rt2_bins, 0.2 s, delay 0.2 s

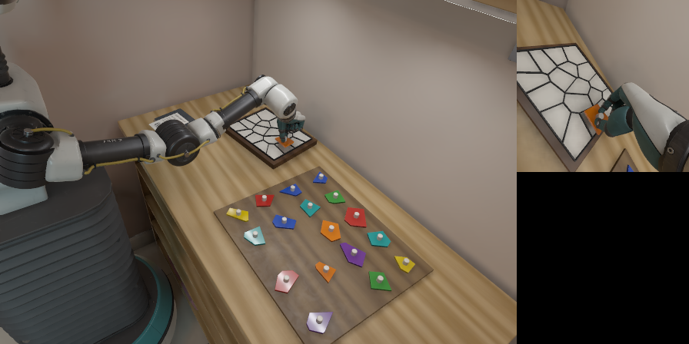R 751 -125 69, 0 0 -100, 86 51 0, 2, tips 15 34 124, 16 59 126, 6 44 68, -9 41 60, -21 40 55. Base. Camera 137 -850 772, 42 60 -68, 84 -54 4

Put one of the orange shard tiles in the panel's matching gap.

0 128 127 122 129 128 125 255 129 128 128 128 128 128 128 128 128 128 128 128 128 128 128 128 128 128
